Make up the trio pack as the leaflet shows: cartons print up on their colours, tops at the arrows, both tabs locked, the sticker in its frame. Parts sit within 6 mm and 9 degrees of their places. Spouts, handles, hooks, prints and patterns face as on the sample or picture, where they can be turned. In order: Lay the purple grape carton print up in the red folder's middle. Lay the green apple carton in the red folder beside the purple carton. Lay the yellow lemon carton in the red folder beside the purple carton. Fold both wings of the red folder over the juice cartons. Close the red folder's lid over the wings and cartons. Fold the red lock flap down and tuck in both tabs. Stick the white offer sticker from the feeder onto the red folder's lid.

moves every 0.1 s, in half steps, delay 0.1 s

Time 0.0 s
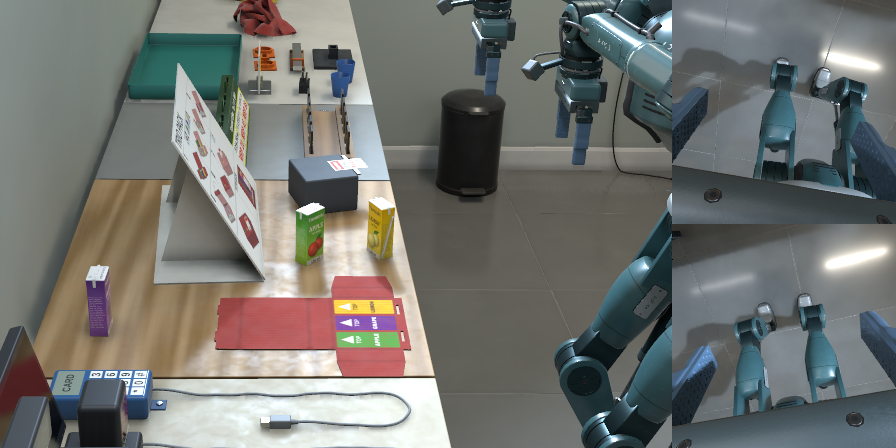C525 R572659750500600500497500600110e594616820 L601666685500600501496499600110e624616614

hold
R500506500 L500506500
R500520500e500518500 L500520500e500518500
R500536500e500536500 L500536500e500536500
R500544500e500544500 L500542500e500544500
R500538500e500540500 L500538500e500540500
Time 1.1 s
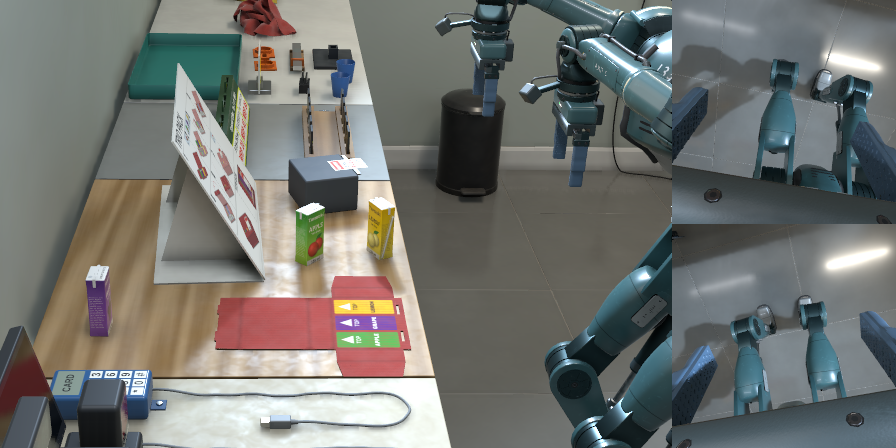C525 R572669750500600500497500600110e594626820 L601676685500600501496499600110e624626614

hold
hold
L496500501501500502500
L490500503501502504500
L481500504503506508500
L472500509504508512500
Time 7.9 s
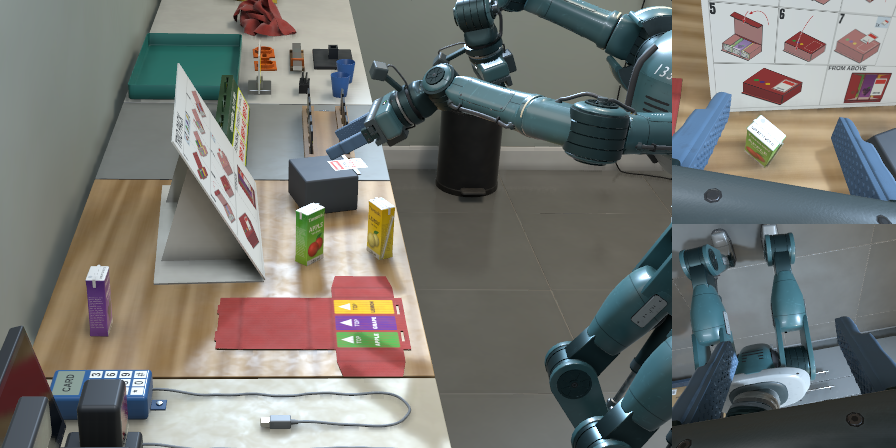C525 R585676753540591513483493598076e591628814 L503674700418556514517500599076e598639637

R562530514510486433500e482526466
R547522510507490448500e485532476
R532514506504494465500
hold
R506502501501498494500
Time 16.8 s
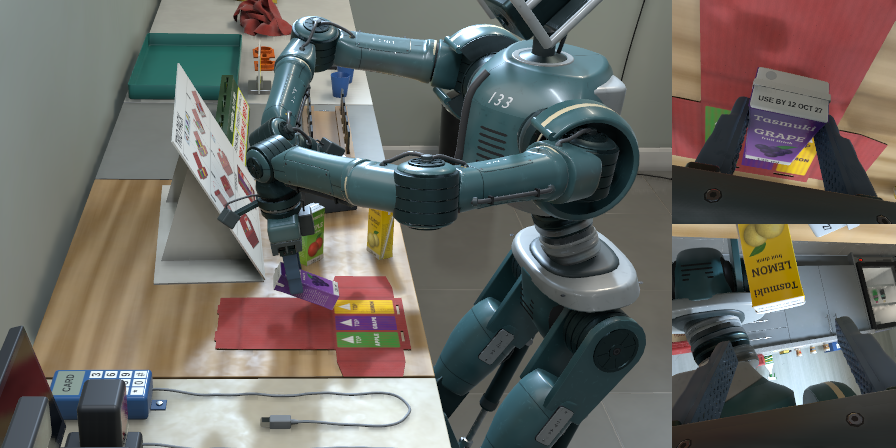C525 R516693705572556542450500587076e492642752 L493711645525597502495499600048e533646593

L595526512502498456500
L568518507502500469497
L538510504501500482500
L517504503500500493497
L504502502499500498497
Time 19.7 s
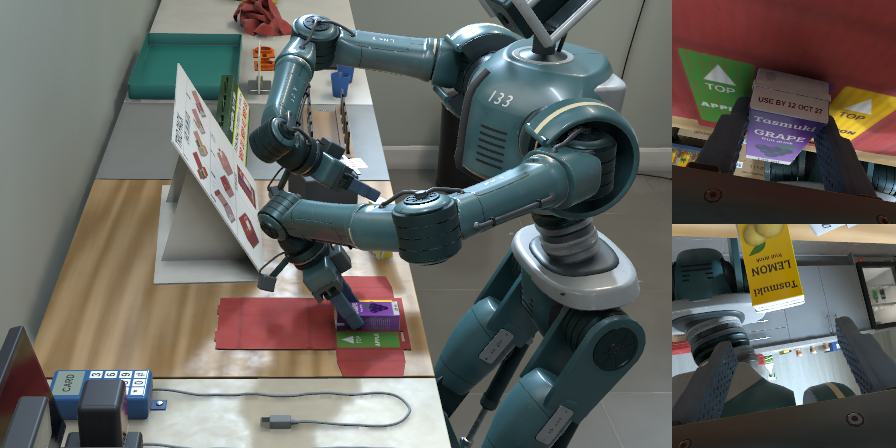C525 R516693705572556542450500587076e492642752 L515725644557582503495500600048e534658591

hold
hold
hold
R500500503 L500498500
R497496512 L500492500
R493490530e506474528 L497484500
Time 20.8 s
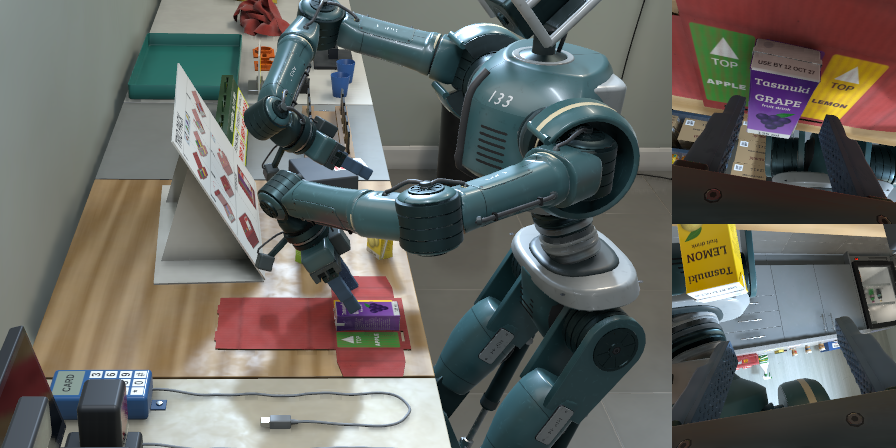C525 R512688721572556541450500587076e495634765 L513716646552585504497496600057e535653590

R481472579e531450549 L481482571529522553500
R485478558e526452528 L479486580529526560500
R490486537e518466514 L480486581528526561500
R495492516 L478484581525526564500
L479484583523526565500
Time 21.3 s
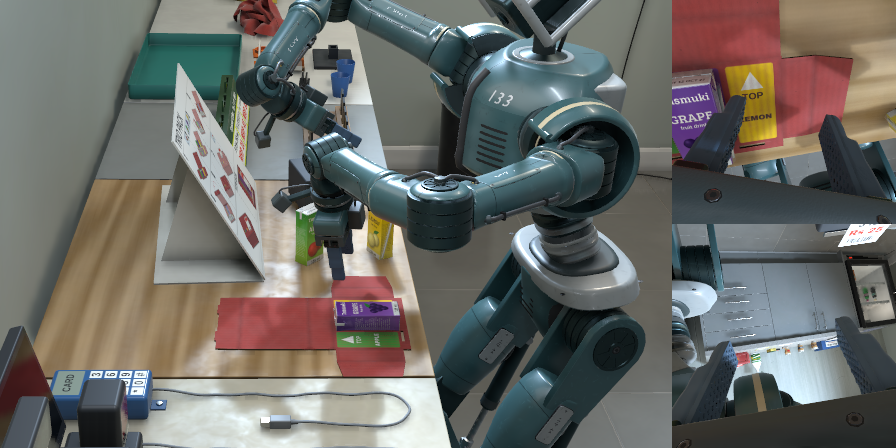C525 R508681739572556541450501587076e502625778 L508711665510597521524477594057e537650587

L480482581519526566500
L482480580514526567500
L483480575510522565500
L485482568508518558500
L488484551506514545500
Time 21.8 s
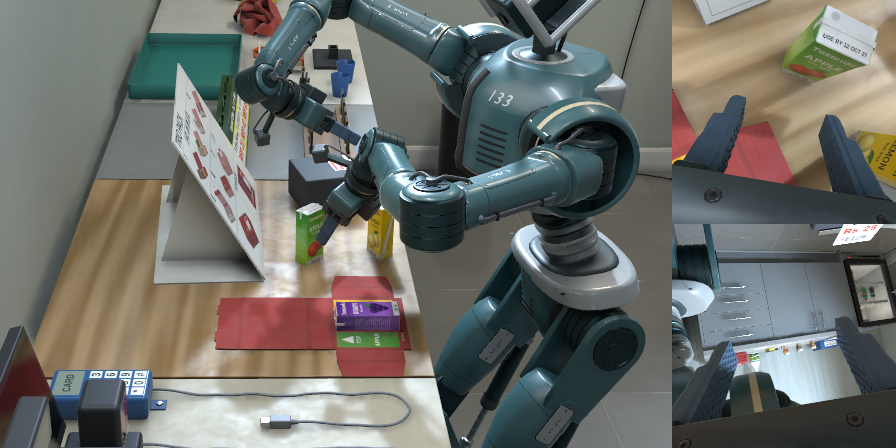C525 R508681739572556541450500587076e502624778 L503706686462583540557488581057e534653590

L492490533504508529500
L495496514501504514500
L498498504
hold
hold
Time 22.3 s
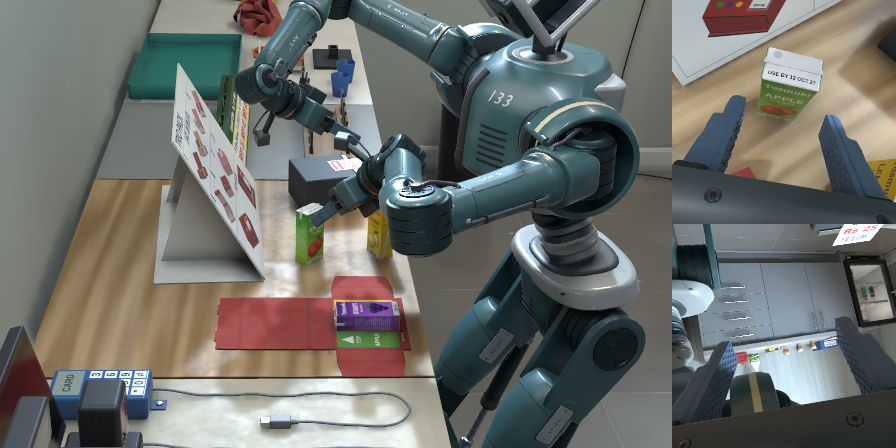C525 R508681739572556541450500587076e502624778 L501703694446571546565500576057e531656595

L492512506501504502505
L483526515501506502500
L476538525500506500500
L471540529
L473536525
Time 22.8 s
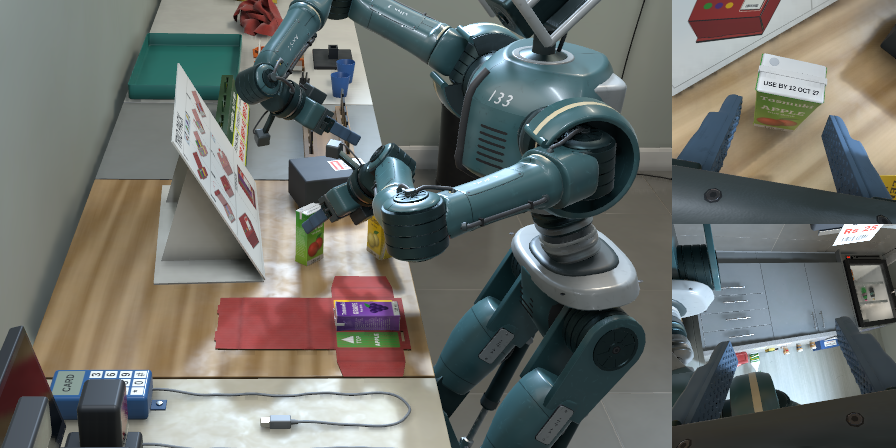C525 R508681739572556541450500587076e502624778 L497709698448571548567500574062e530659597

L479526518
R500500500 L490514510
L497504502
hold
hold
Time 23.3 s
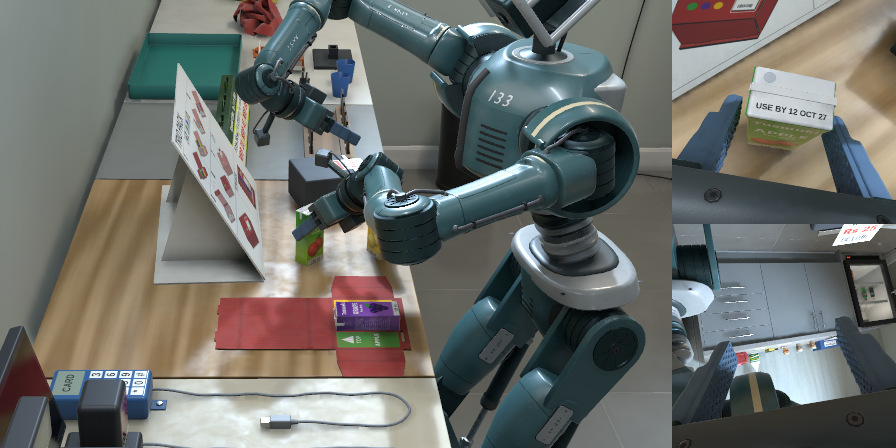C525 R508681739572556541450500587076e502624778 L494714701448571548567500574062e528663601

L500500500500500500497
hold
L500500500500500500497
hold
L500500500500500500497
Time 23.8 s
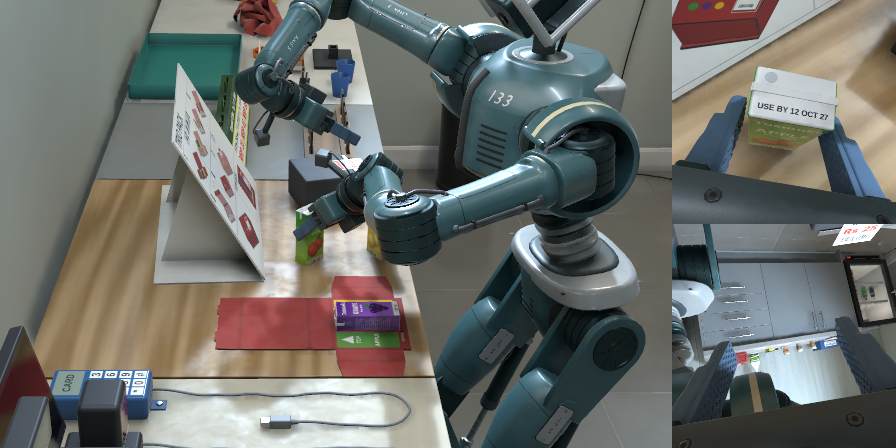C525 R508681739572556541450500587076e502624778 L494714701448571548567500574056e528663601

hold
L500500500500500500497
hold
L500500500500500500497
hold
L500498500500500500497
L502492499500500500497
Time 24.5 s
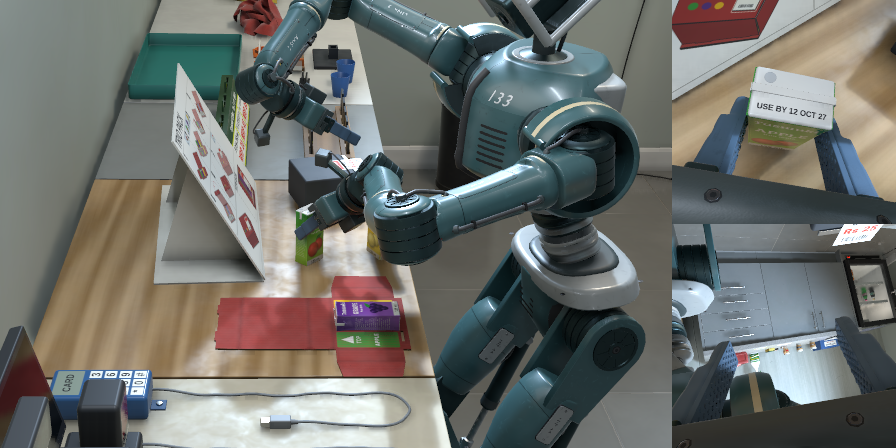C525 R508681739572556541450500587076e502624778 L494714701448571548567500574049e528663601

L501480494500500497497
L505466476499498486497
R500502497 L512454456499494471497
R503510488 L521450430496488454497e524444455
R507520472e496502491 L528454410491484440497e535452450
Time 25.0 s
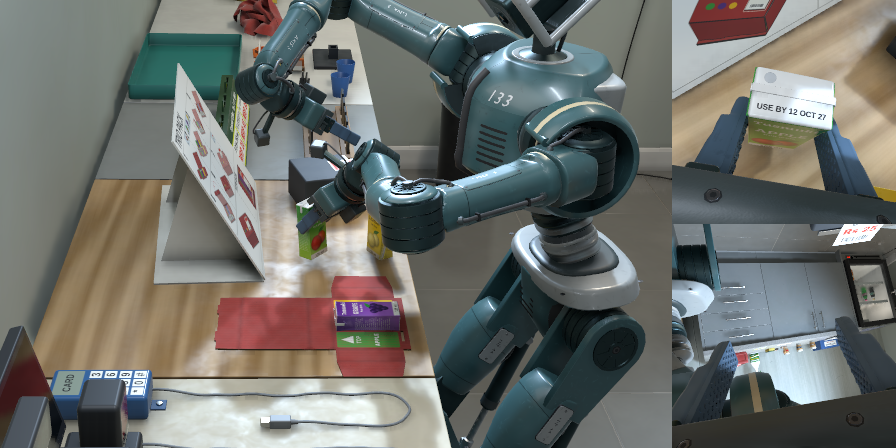C525 R508681739572556541450500587076e502624777 L496706695458578545564491576049e531653595

R514536448e480512455 L533462396487480432497
R518550427e473518433 L535470392486478431497
R520560413 L537484388483478430497
R522564409 L537496388479478431497
R522562412 L535506390475478432500
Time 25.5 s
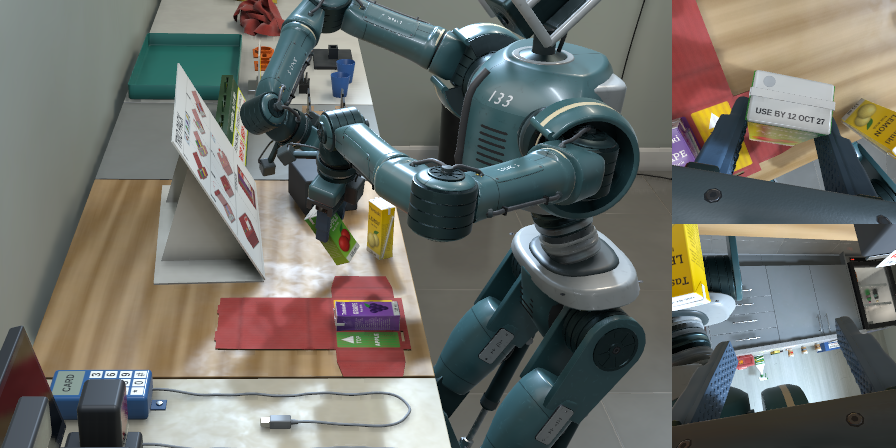C525 R511691724572555542450500586076e496629764 L504699669500595531539471587049e538646586

R521556420e486536421 L534516391471478434500
R517542438 L533536394469478438497
R510528460 L531552400470480443497e494520505
R504514482 L529564407469484448497e490528507
R501504494 L526562417470488453497e487530512
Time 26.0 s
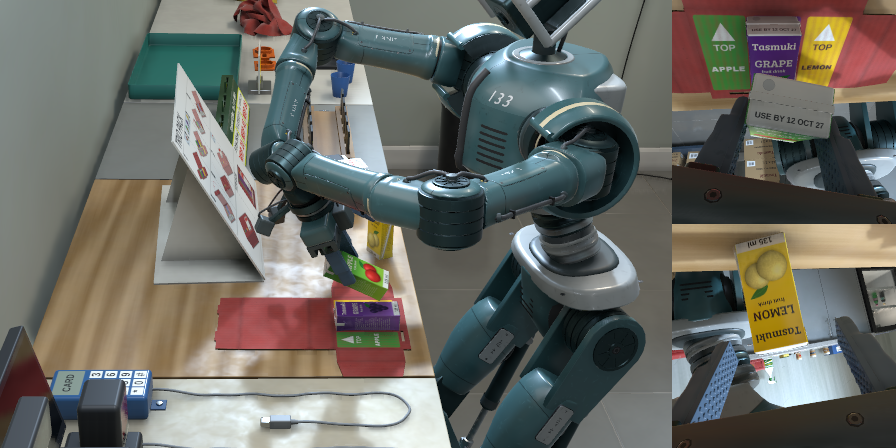C525 R516704705572556542450500586076e493638745 L513707639553584512504484599049e540650584

L518550437477490465497
L512532459483494477497
L506514481490498490497
L502506493496500498497
L500502500500500500497
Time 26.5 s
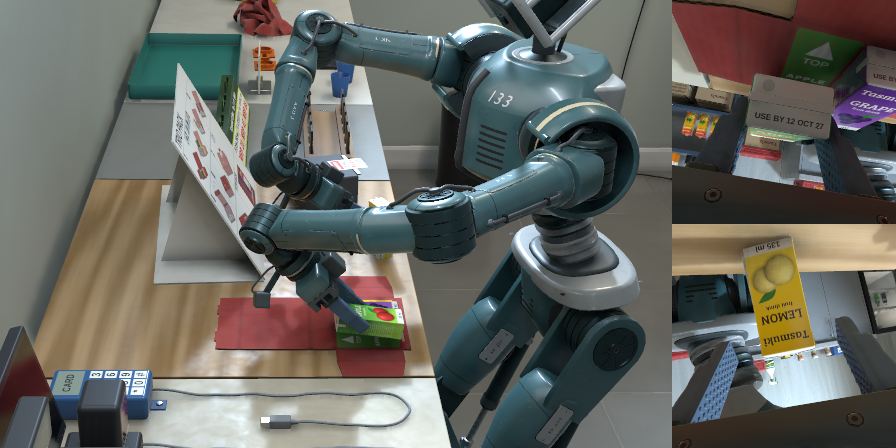C525 R516704705572556542450500587076e493638746 L517716627571571504496499600049e538654586

L500500500500500500500
R501502502500500500497 L500500500500500500497
R511508505500502500497 L501508502498500501497
R520518507500504500497 L502520506498502501497
R531526515 L502532506500502500497
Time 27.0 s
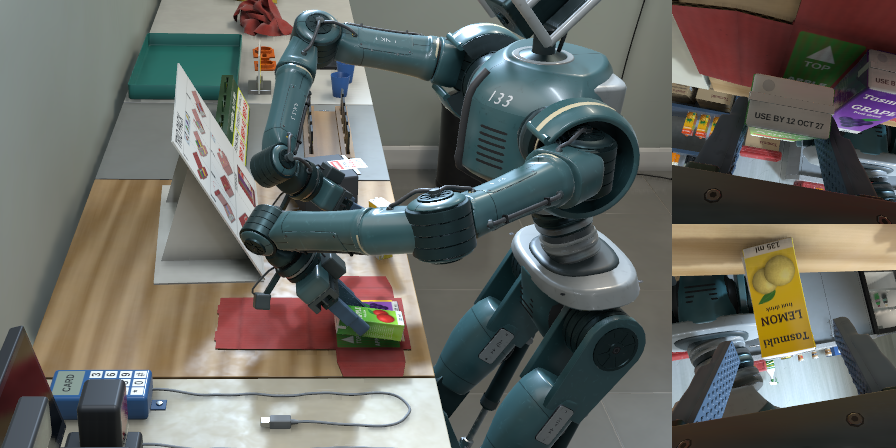C525 R517705706572556541450500587073e493638746 L517717627570571503496500600049e538655586

R537530520500500500497 L501540502500500500497
R534526520 L500532500
R525520514500500500497e500500510 L500520500
R513512508 L500508500
hold
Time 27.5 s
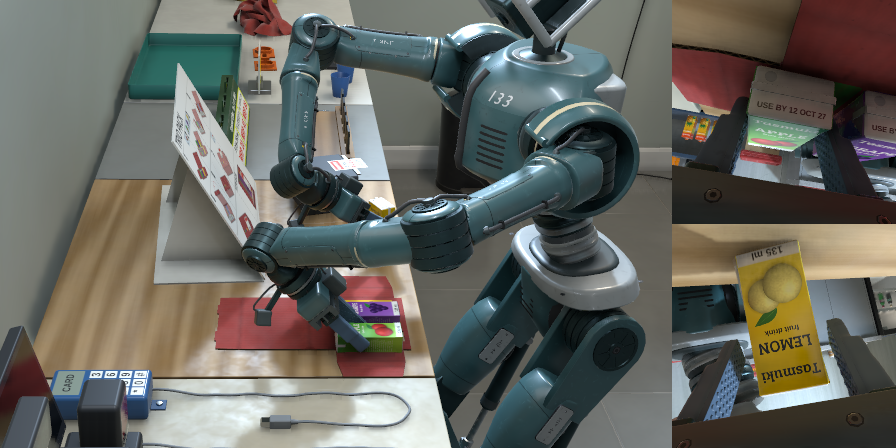C525 R525712710572556541451500587064e492641749 L517725628570571503496500600049e537659588

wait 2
L500500500500500500500
R500498500500500500497
R500498500500500500497
hold
R500500500500500500497 L500500500500500500510
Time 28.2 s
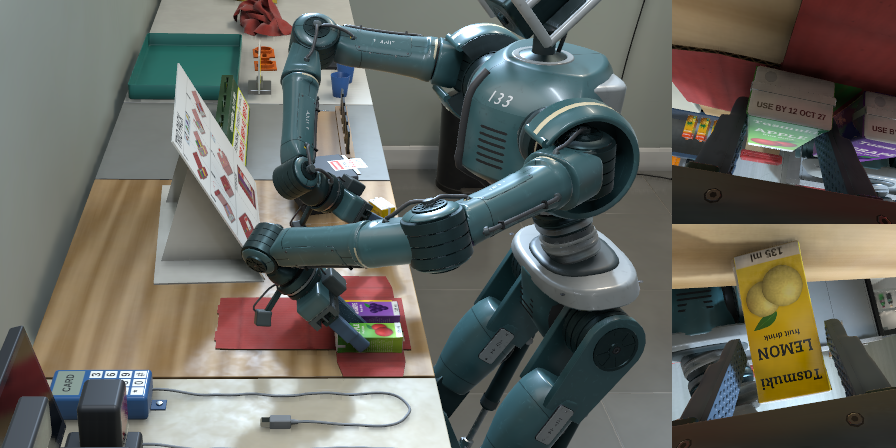C525 R526712710572556541451500587061e492641749 L517725628570571502496500600049e537659588

L500500500500500500508
R500500500500500500497
hold
R500500500500500500497
hold
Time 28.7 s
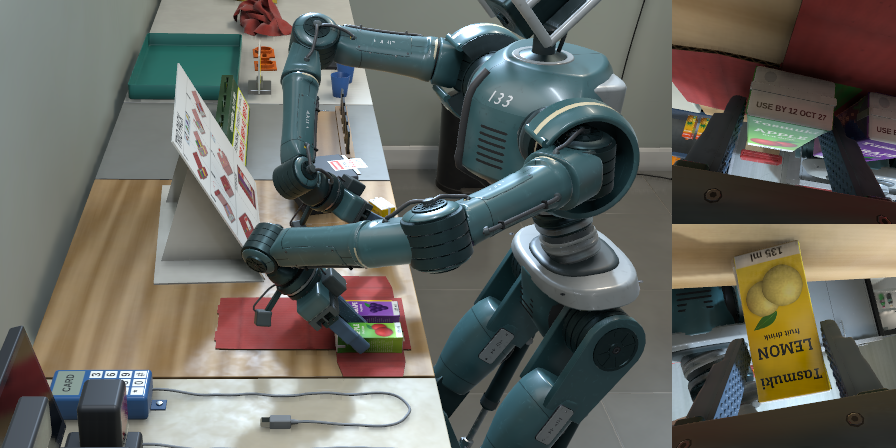C525 R526712710572556541451500587055e492640749 L517725628570571502496500600057e537659588

R500500500500500500497
hold
R500500500500500500497
hold
R500498500500502500497 L498498501
R498490501500502500497 L497492500
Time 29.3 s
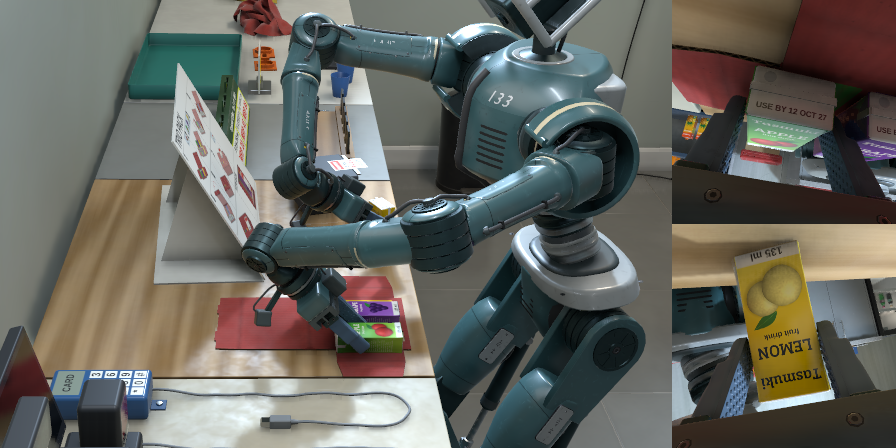C525 R526712710572556540451500587049e492640749 L517725628570571502496500600057e537659588

R498480501504504505497 L494480502
R496474501510512510497 L490464503500500503500
R490476503520522517497 L480454510503504508500
R485486506531534525497 L464454522507508517500
R482496506539542529497e505482516 L444462541511512529500
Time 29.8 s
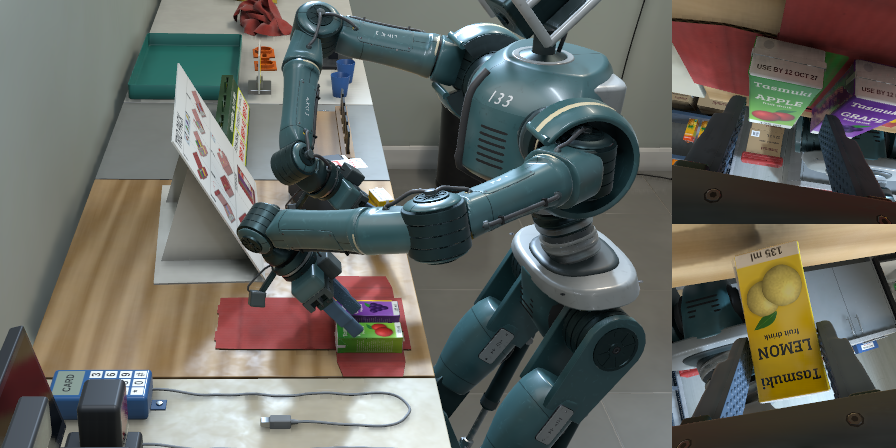C525 R524707711572559537467482593049e494634752 L512715630566575503499497600057e536654588

R482500506540546530497e501500529 L425472560515518541500
R482502506539548529497e502500526 L411478571517524550500
R480500507539550529497e503496528 L404480575515526554500
R479500505540550528497e503498528 L404480575513526555500
R479500505539552526497e503500525 L407480573509526553500
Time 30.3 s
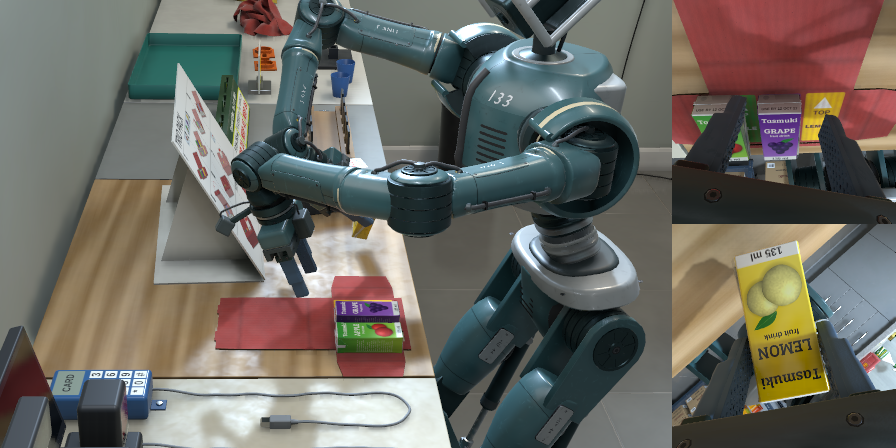C525 R519707712570565529512449585049e494633758 L492710646533594504520489597057e531649595

R482502506539552526497e505498526 L420482564507524547500
R482500506539554523500e505498526 L442486545505518534500
R482500506538554522500e506498528 L463492527503510520500
R479500505538556522500e506500528 L484496512500504510500
R480500507537556520500e506498525 L495500504
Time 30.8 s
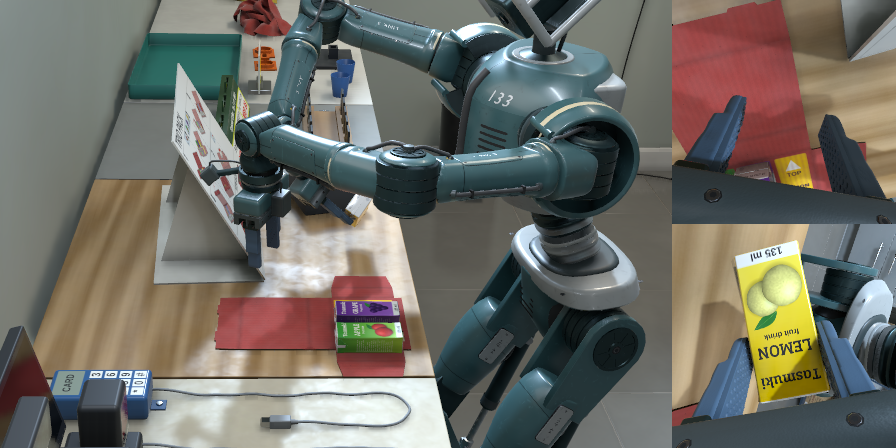C525 R514708714567571520559433545049e495633765 L476706659504600506539493592057e527646603

R482500506537556517500e506500525
R482500506536556516500e506502525
R481500504536558516500e506504525 L502500499
R481500504535560514500
R482500506535560511500e508500524
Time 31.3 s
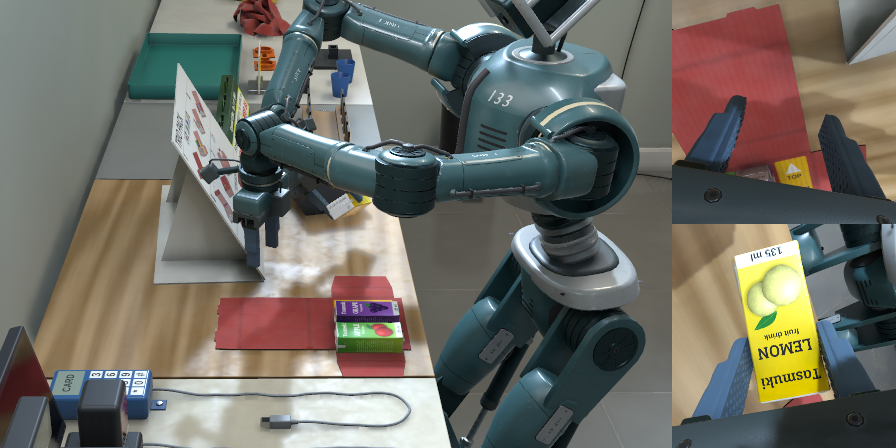C525 R509708715564576510577438485049e497633772 L475706659503600506539494592057e527646603

R480500507534560510500e508502524 L500500500
R480500507534560510500e508498521
R479500505533560508500e508500521
R481498504534560505500e508506524
R480500507532562504500e508510524
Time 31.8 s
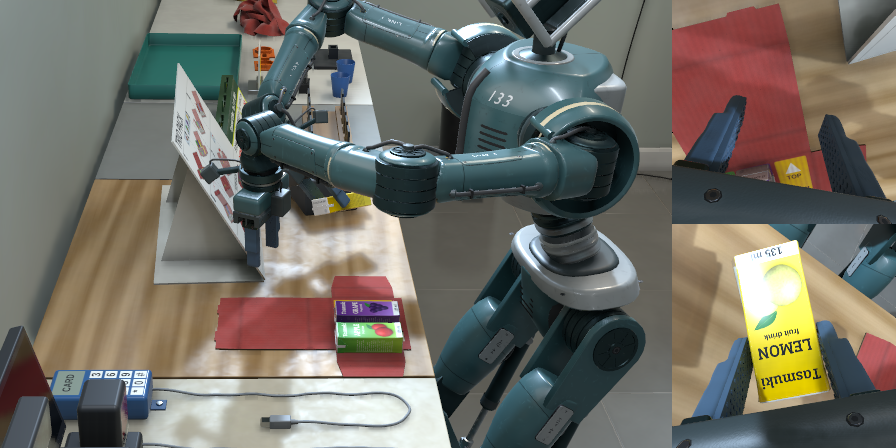C525 R504708717560580500556457429049e499633778 L476706659503600506539494592057e527646603

R480500507532562504500e509498518
R482500506531562502500e509498518
R481498504530562500500e509506523
R481500504529562499500
R482500506528560497500e507506517
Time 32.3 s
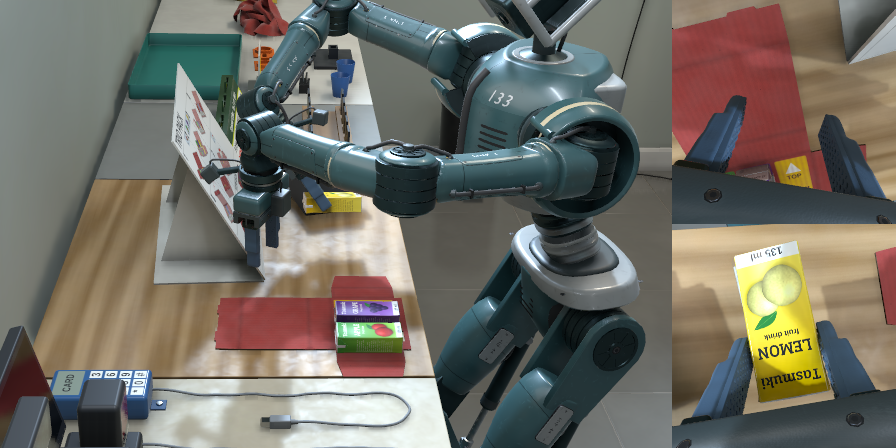C525 R499708719556582489506483402049e502634784 L476706659503600506539494592057e527646603

R484498505524552495500e507506517
R488498504516538495500e504502509
R492498503510524497497e504498505
R496500501504510499497e501498502
R500500500502502499497
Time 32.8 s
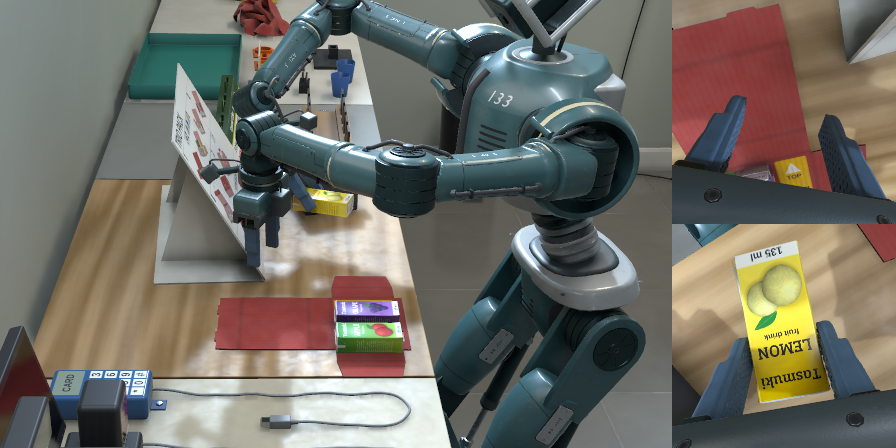C525 R495708720553583483470499405049e503635787 L475706659503600506539494592057e527646603

R502500499500500500497
R500500500500500500497
R500498500500500500497
R500498500500500500497
R500498500500500500497
R500500500500500500497
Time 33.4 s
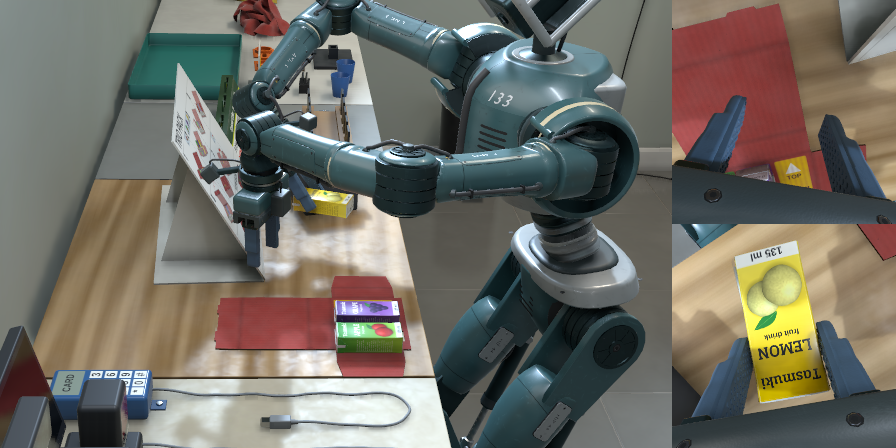C525 R495708720553583483470500405049e503634787 L475706659503600506539494592057e527646603

R500500500500500500497
R500500500500500500497 B499501503
R500498500500500500497 B493506513
R500498500500500500497 B484513530
R503496498500500500497 B475520547
R505496496500498500497 B469524559
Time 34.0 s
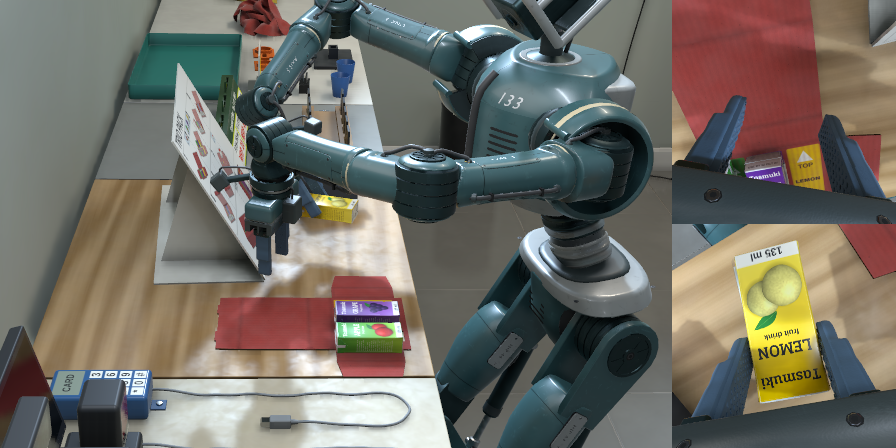C525 R499708712554583486475500403049e503634782 L483706650503600506534494594057e534646599

R502498499500498500497 B465527565
R500500500500500500500 B465527566
B467525562
B473521552
B481515537
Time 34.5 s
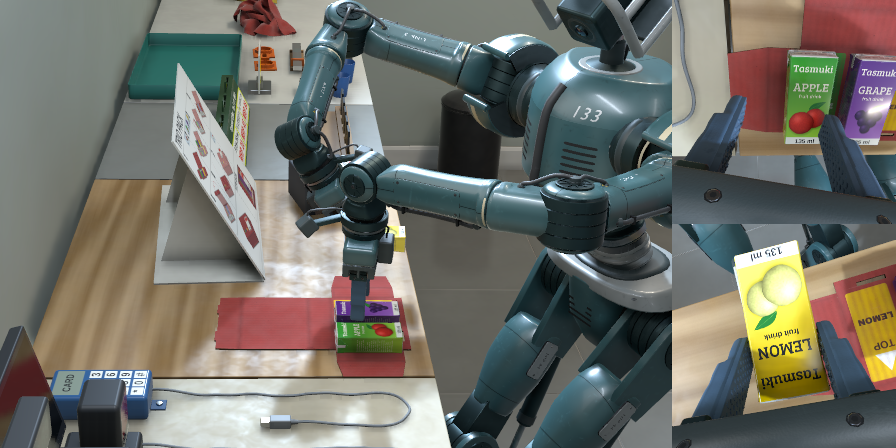C525 R520708681556583499499500400049e507634750 L518706617501600507511493599057e579646579

B490508519
hold
hold
hold
hold
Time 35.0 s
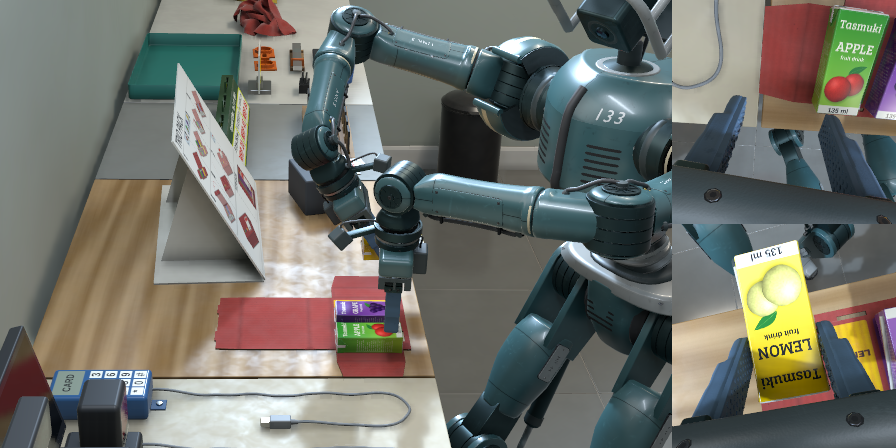C525 R524708675556583502504500400049e509634742 L526706612501600506506494600057e593646576

R503498500500500500497
R500498500500500500497
R498500501500500500497
R500500500500500500497
R500500500500500500497
R500498500500500500497
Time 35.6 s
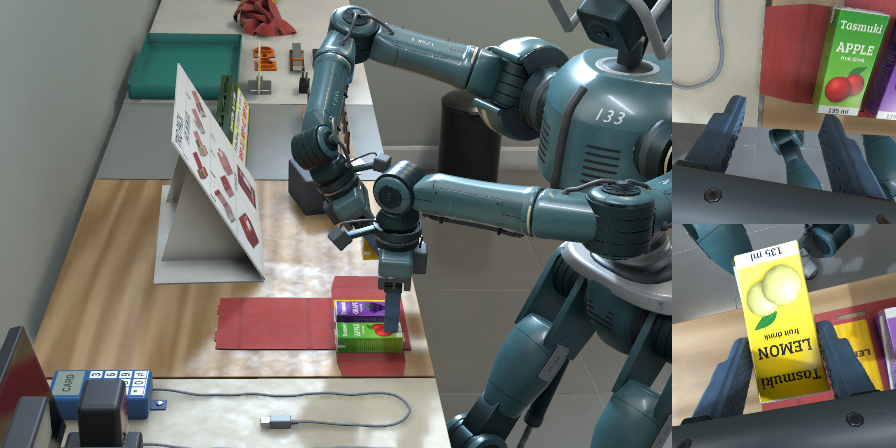C525 R525708675556583502504500400049e510634742 L526706612501600506506494600057e593646576

R500498500500500500497
R500498500500500500497
R500500500500500500497
R500500500500500500497
R500500500499500498497
R500498500499500498497
R500498500500500500497
R500500500500500500497
hold
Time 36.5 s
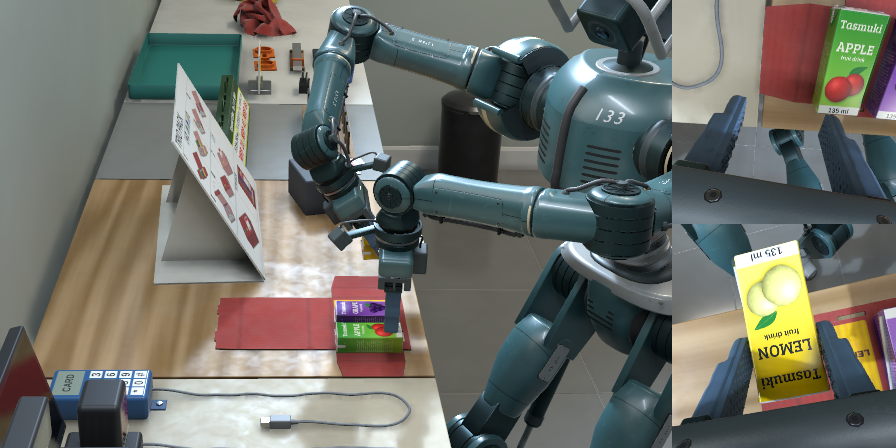C525 R525708675556583501504499400049e510635742 L526706612501600506506494600057e593646576

R500500500500500500497 L500500500500500500519
R495504494500500500497 L500500497
R485510483500498500497 L502500493
R472522469502498499497 L502500489
R461532454 L502500489
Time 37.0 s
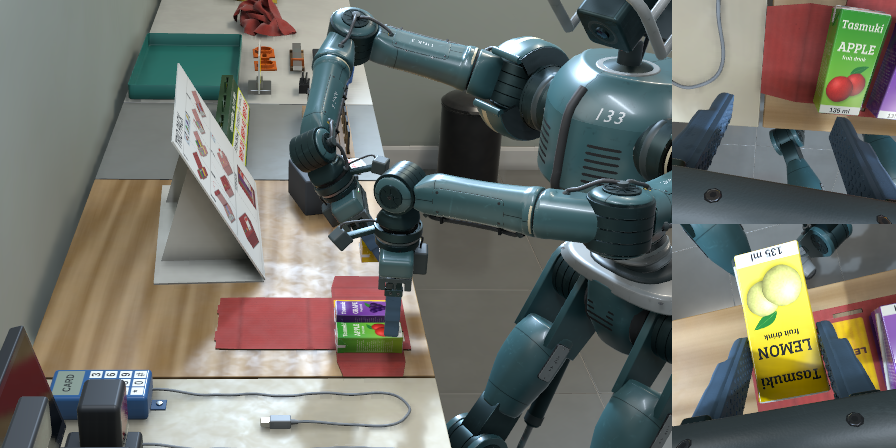C525 R523710673556583502504499400049e508636737 L526706611501600506506494600076e594646575

R462534456500498500500
R470526465 L500500497
R482514479 L500500500501500502500
R494504492500500500500
R499500498
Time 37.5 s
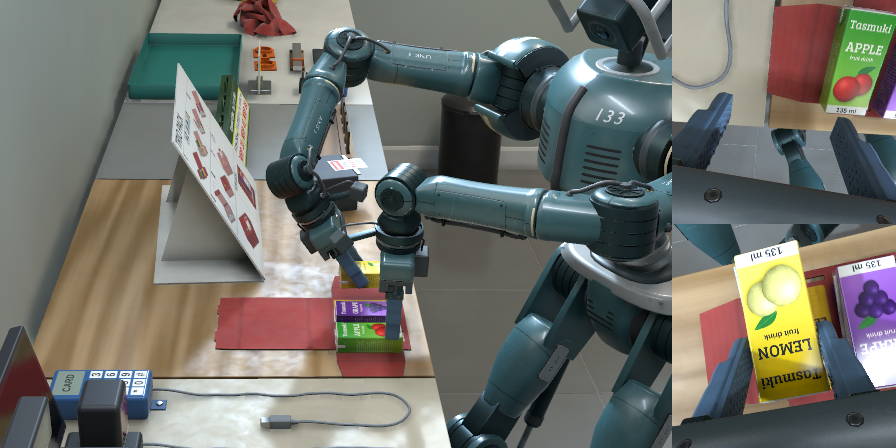C525 R515716664556583503506500400049e507641727 L526706609500600507506493600076e594646575

hold
hold
R500504500500498500500
R499514498500496497497
R499528498500496497497
R499540498500498497497
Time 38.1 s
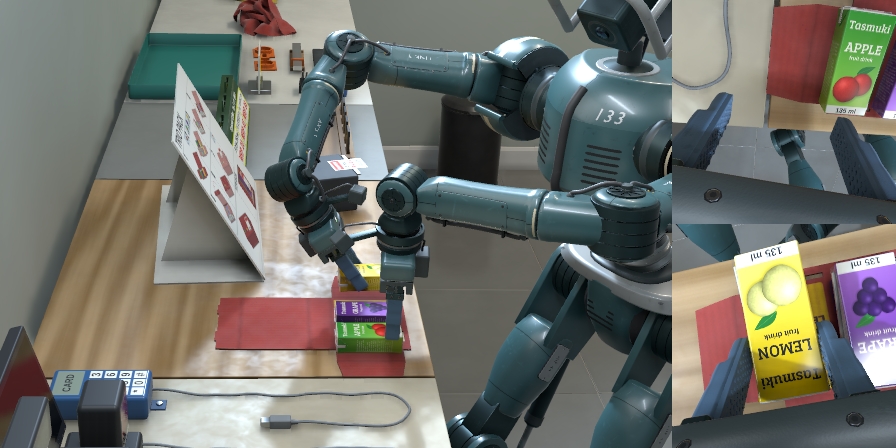C525 R515718664556583504507500400049e507642726 L527706610500600507506493600076e594646574

R499536498499498498497
R500524500500500500497
R500510500500500500497
hold
R500502500
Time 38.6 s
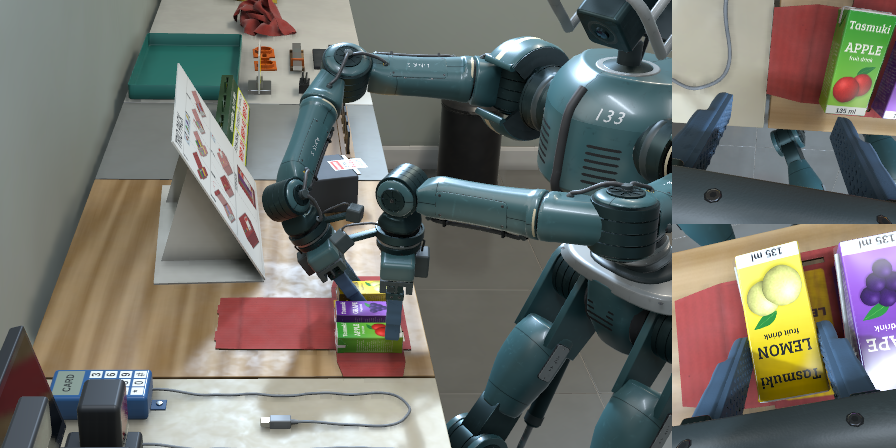C525 R514725664557582505508500400049e507647723 L526706609500600507506493600076e594646574

R500502500500500500497
R500500500500500500497
R500500500500500500497
R500500500500500500497
R500500500500500500497
R500500500500500500497
R500500500500500500508 L500500500500500500497
L500500500500500500497
L500500500500500500497
L500500500500500500497
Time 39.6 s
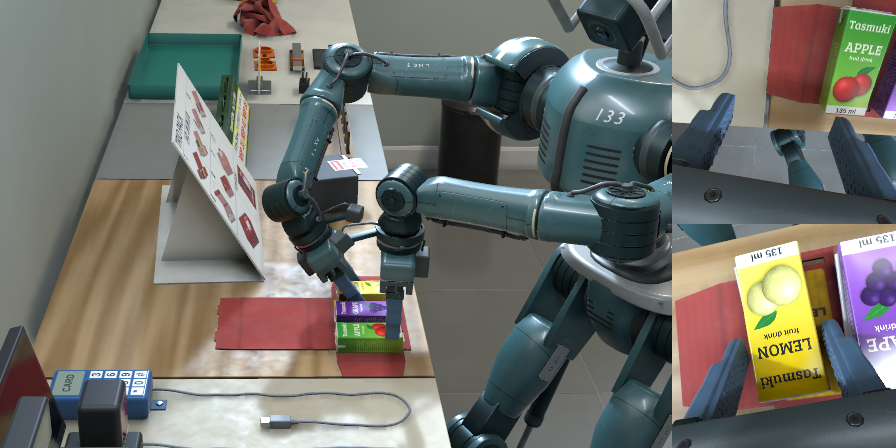C525 R514725664557582505508500400057e507647723 L526706609500600507506493600070e594646574

L500500500500500500497
L500500500500500500497
L500500500500500500497
L500500500500500500497
L500500500500500500496
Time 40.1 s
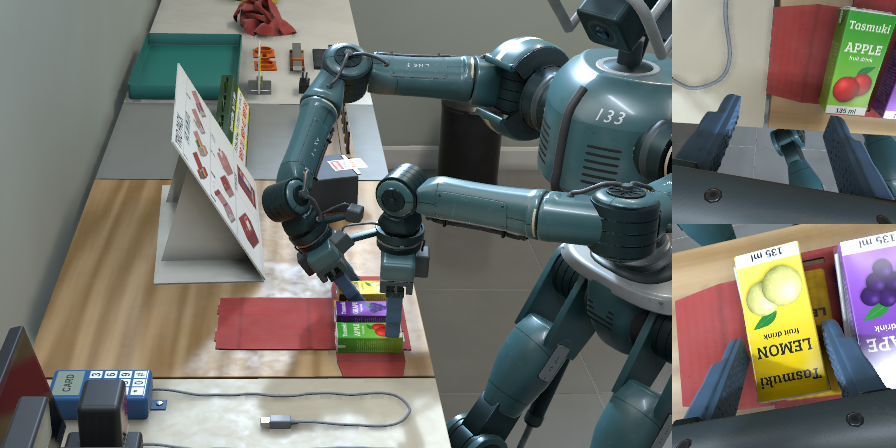C525 R514725664557582505508500400057e507647723 L526706609500600507506493600064e594646574

hold
R500496500 L501502502
R497488500 L499506506
R496474501 L498508507
R493458500498498501500 L499510508
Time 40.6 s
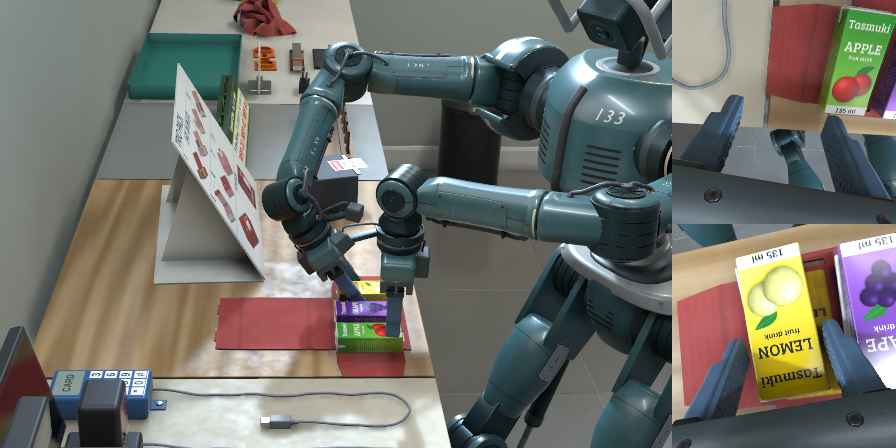C525 R514723664557582505508500400057e507645724 L526707610500600507506493600060e594647575

R491452502492490503500 L498508507
R494456505485478503500
R497470510476464505500
R499486513466452508500 L501502502
R499494513462442508500
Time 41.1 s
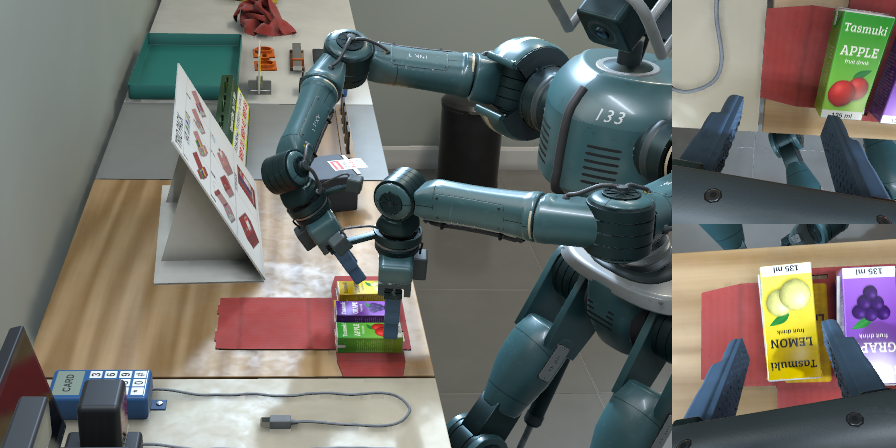C525 R513713665554584505524490403057e507641728 L526708611500600507506493600060e593647575

R501496514461438511500 L500500500
R502496513463436510500
R501496514464436512500e504494532
R502498516467436512500
R502496516467434512500
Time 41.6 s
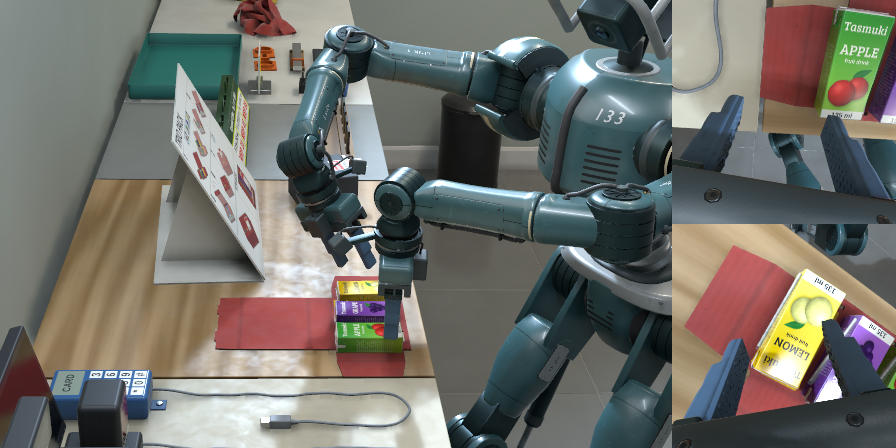C525 R513712669543590502572467439057e508641736 L526708611500600507506493600060e593647575

R501498514469432513500
R501498514472432513500
R501496514474432512500
R502496516474432512500
R502496516475432513500e506498525
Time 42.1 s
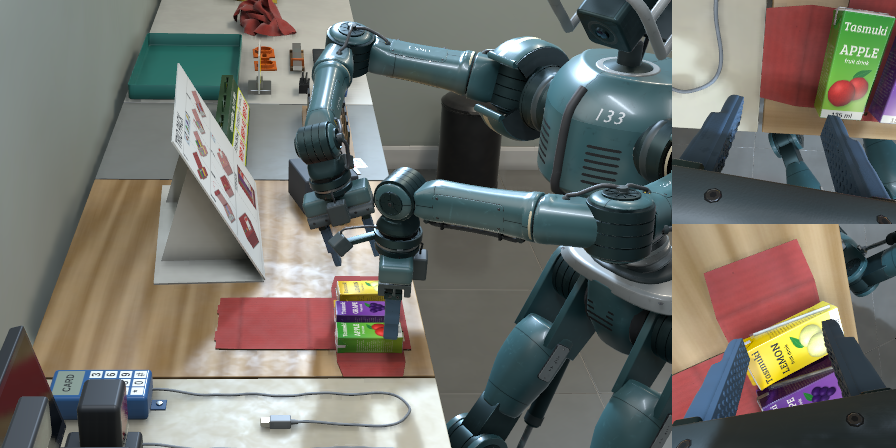C525 R513711672532595500595468503057e509642744 L526708611500600507506493600060e593647575

R501496514478430514500e507492522
R501494514479430515500
R501496514482430516500
R501496514485430516500
R502496516486428515500
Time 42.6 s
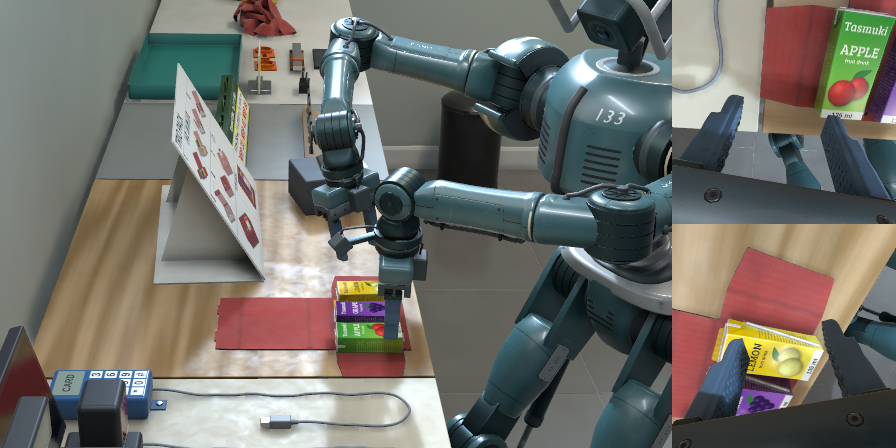C525 R514710676519598497575487565057e510642751 L526708611500600507506493600060e593647575

R501496514486428515500
R501496514489428515500
R501496514490430517500e509494518
R501494514493432518500
R501496512496442515500
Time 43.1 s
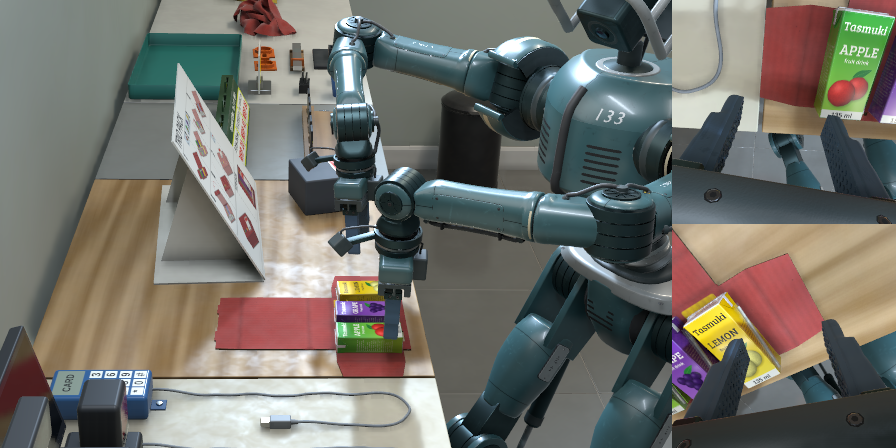C525 R514709681506600494513505599057e513642758 L526708611500600507506493600060e593647575

R502498509497458510500
R501498504499476506500
R500500503500490503500
R500500500
hold
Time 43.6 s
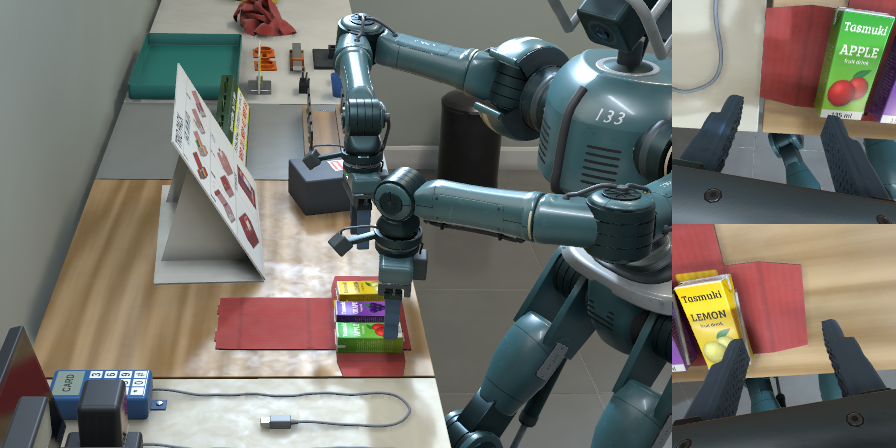C525 R514708682501600493485507599057e514642760 L526708611500600507506493600060e593647575

hold
B499498502
B498493509
B496487516
B496486518
B497492511
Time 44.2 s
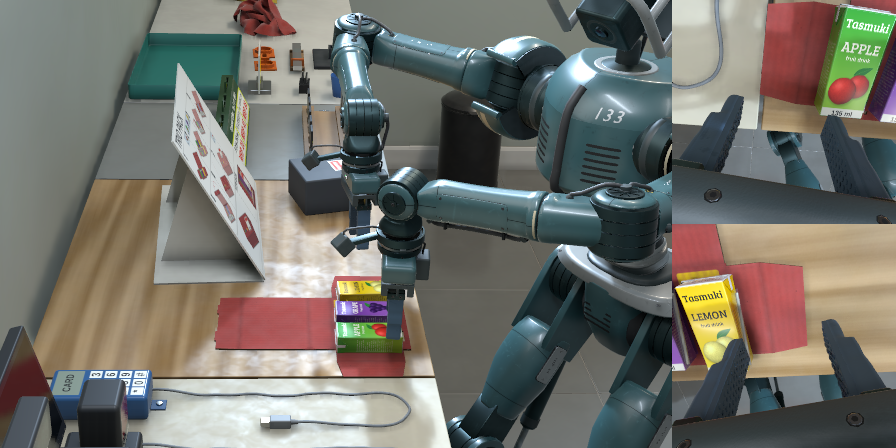C525 R514708682501600493483507598057e511642760 L527708612500600507504493600060e595647577

hold
hold
hold
hold
hold
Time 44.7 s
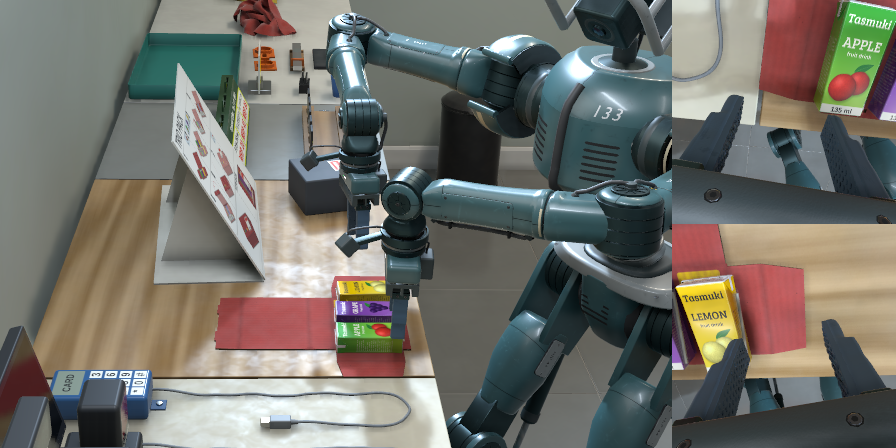C525 R513708682501600493481507598057e509642760 L528708612500600507502493600060e597647579

hold
R500516500500500500504 L500518500
R500532500 L500534500
R500540500 L500542500
R500536500 L498538501
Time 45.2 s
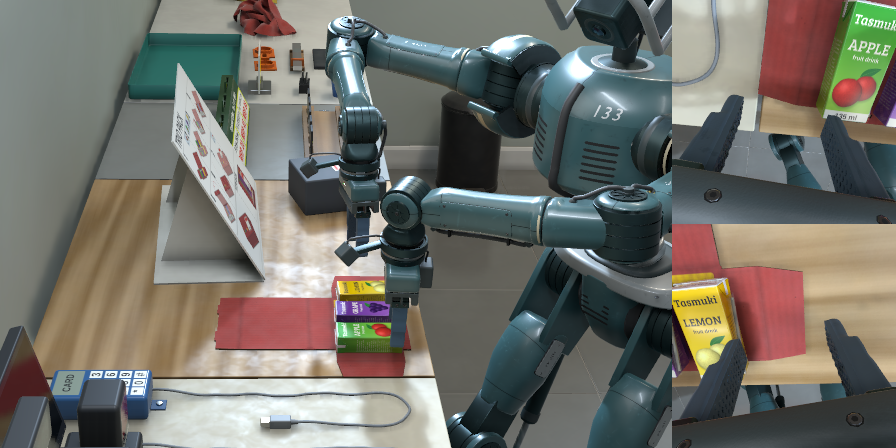C525 R513713682501600493481507598061e509644759 L528713612500600507502493600060e597649579

R500524500 L500524500
L500508500
hold
hold
R521500495500504500500
R545502487500508500500
